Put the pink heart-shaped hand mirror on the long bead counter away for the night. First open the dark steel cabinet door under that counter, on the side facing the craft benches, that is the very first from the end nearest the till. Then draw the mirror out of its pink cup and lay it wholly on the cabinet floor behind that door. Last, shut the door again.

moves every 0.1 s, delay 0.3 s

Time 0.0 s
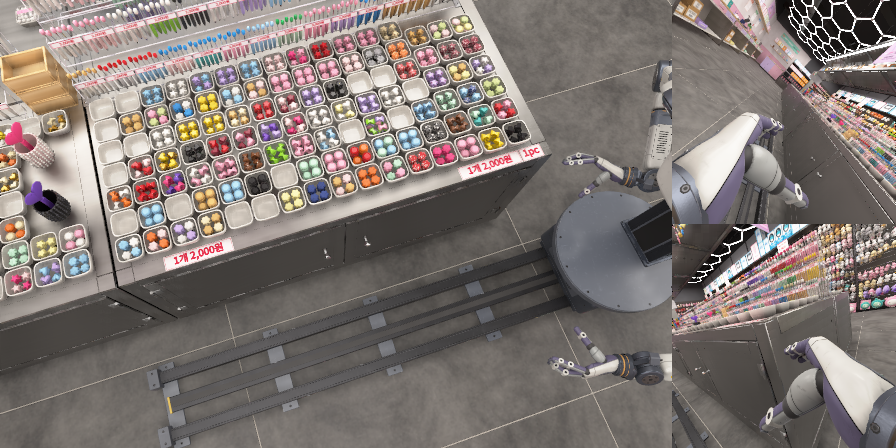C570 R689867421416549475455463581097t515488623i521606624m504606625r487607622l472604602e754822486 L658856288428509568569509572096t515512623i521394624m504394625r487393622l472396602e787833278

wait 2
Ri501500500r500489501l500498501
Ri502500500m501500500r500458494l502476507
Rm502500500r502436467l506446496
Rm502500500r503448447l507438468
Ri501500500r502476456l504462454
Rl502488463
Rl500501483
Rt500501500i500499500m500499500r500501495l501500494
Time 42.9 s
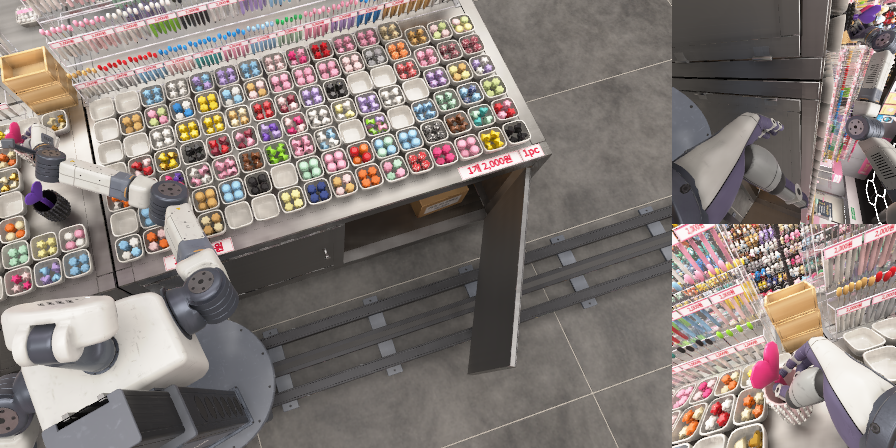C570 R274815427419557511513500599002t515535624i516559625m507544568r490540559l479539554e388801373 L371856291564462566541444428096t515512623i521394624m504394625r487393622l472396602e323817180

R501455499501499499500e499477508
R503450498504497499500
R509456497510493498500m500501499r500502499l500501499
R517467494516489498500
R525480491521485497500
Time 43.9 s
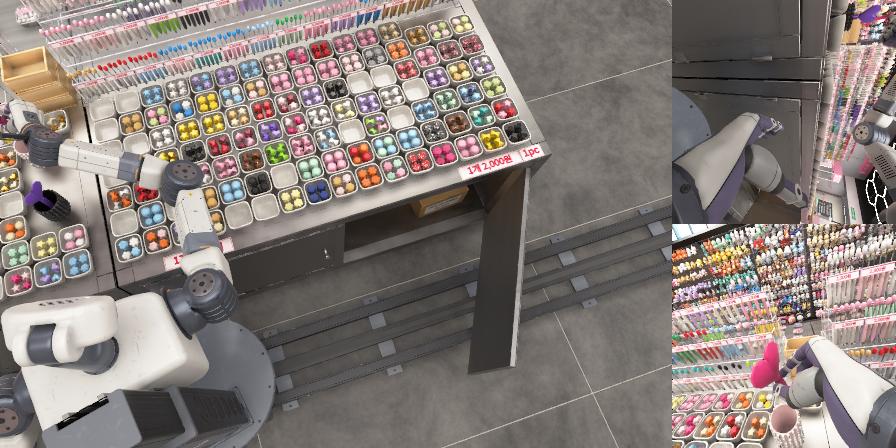C570 R284783423420558511490467594003t515535624i516559625m507545563r490543556l478542550e406792384 L371856291564462566541444428096t515512623i521394624m504394625r487393622l472396602e323817180

R546497483523484497500e562496505
R550499481522484498500e565492501
R553501480521484498500
R554502480521485498500
R554501479520487498500
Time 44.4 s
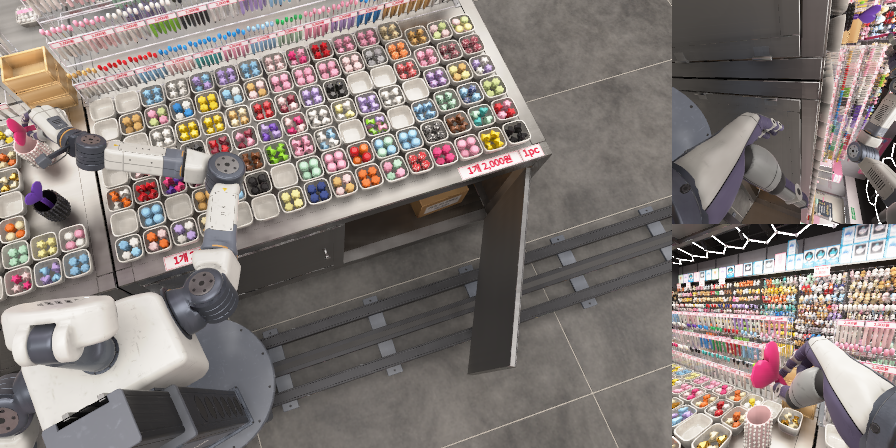C570 R305781414420559513464436567003t515535624i516559625m507545563r490543556l478542550e436791388 L371856291564462566541444428096t515512623i521394624m504394625r487393622l472396602e323817180

R554502478519488498500
R554502478518488498500
R554503479517488498500
R554502479517488498500
R554502478518488497500
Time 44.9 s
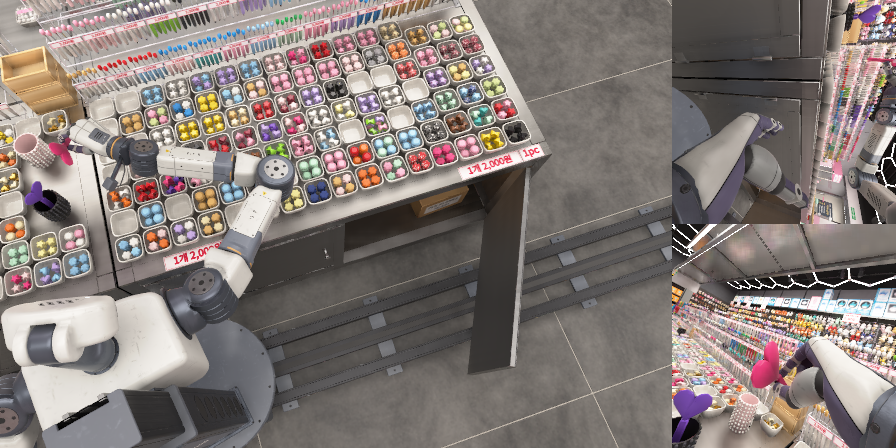C570 R332781403419557515449420530003t515535624i516559625m507545563r490543556l478542550e468785380 L371856291564462566541444428096t515512623i521394624m504394625r487393622l472396602e323817180

R552502478518488497500
R548501479517489497500
R544501481516490497500
R541501482515490497500
R537501484514491497500
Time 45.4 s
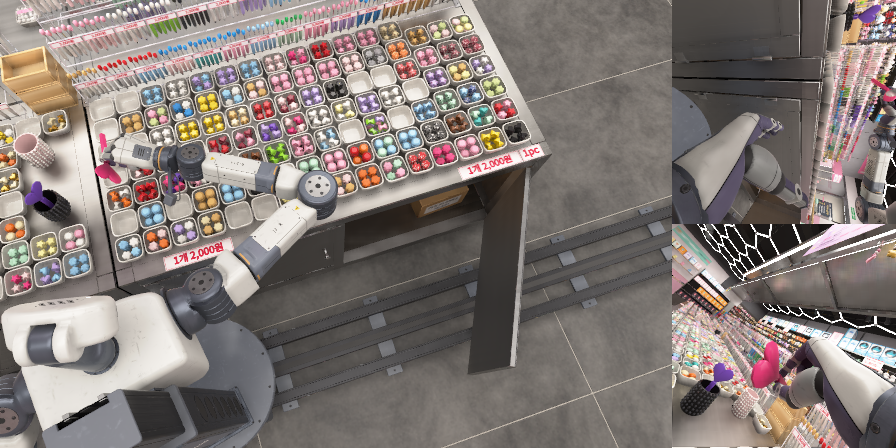C570 R359782392419556516443418493003t515535624i516559625m507545563r490543556l478542550e492774363 L371856291564462566541444428096t515512623i521394624m504394625r487393622l472396602e323817180

R533500486513492497500
R529499488512493497500
R525499489510493498500
R521500491508494498500
R517500493507495498500
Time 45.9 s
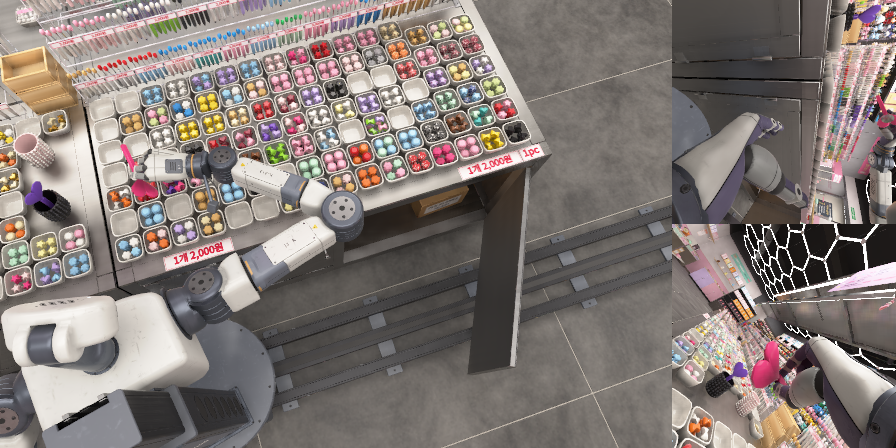C570 R378782383419555519442427465003t515535624i516559625m507545563r490543556l478542550e503766348 L371856291564462566541444428096t515512623i521394624m504394625r487393622l472396602e323817180

R512500495505497498500
hold
hold
hold
hold
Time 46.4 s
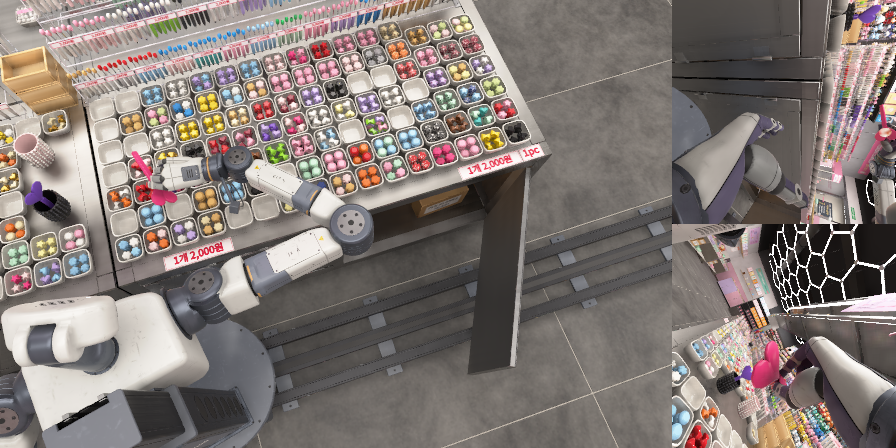C570 R387782379419556519443434451003t515535624i516559625m507545563r490543556l478542550e507763341 L371856291564462566541444428096t515512623i521394624m504394625r487393622l472396602e323817180

hold
Rt502509498 B499498498
B498491491
B497481481
R502500501 B494470472
B492461463
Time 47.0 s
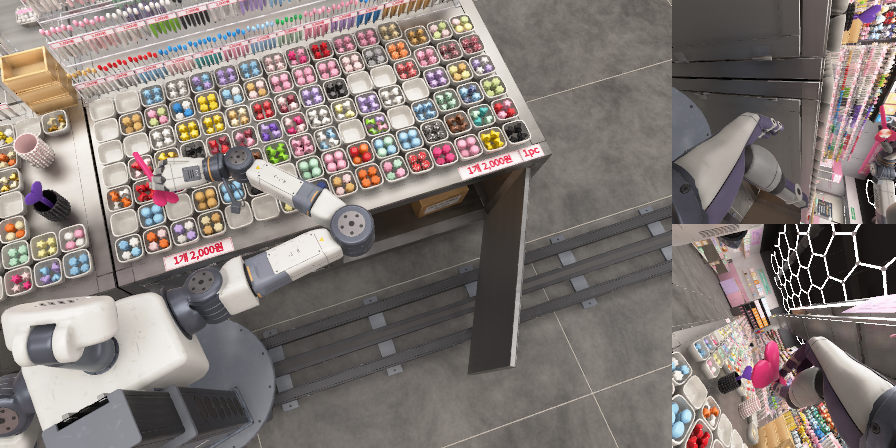C570 R388782379419556519443434451003t515535624i516559625m507545563r490543556l478542550e509763340 L372856291565462566541444428096t515512623i521394624m504394625r487393622l472396602e324817181

B493453455
B493446449
B494440444
B497435440
B500434438
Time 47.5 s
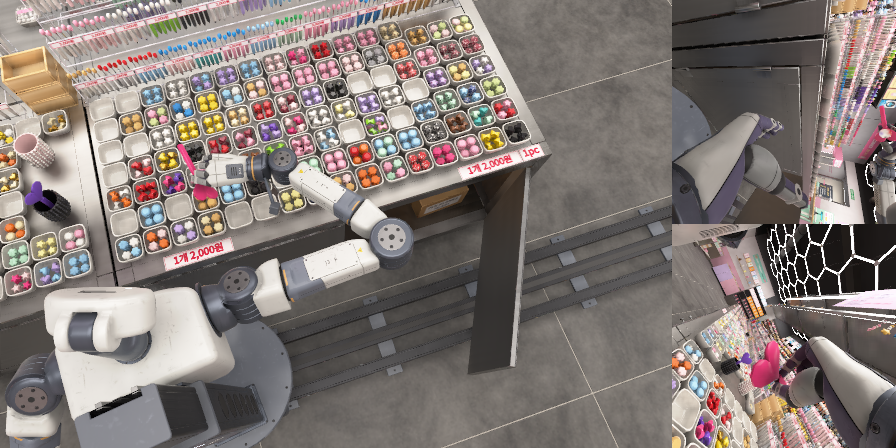C570 R417782384422556529437434458003t516535625i516559625m507545563r490543556l478542550e532763332 L391856298572462558533444424096t515512623i521394624m504394625r487393622l472396602e331817194

B503434438
B505435440
B508438442
B511444447
B511451452
